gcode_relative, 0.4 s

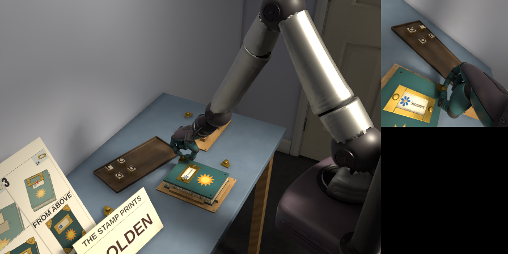R 549 80 44, -1 0 -100, 98 19 -1, 2, tips 18 34 106, 18 58 108, 6 45 63, -11 43 56, -22 42 51. Base. Camera -198 748 887, 59 -55 -58, -68 -73 0

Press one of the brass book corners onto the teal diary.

G91 G1 X3.7 Y-2.7 Z7.5 A3.3 B6.8 C0.2 S0.0
